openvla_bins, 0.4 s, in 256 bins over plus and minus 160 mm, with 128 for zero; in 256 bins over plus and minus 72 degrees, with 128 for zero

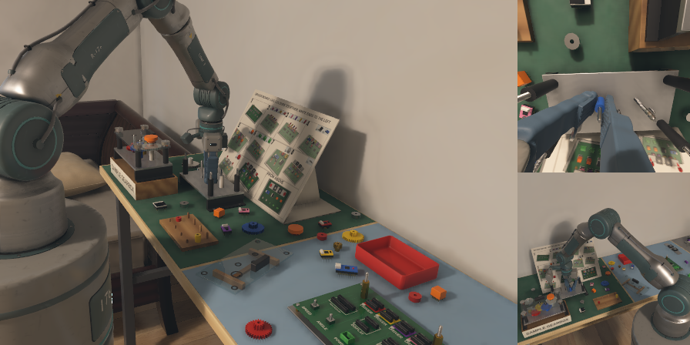R -139 20 1408, -5 93 36, -19 -37 91, 12. Base. Camera 1363, 5 -94 -35

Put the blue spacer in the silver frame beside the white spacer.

128 128 128 128 128 128 73 128 128 128
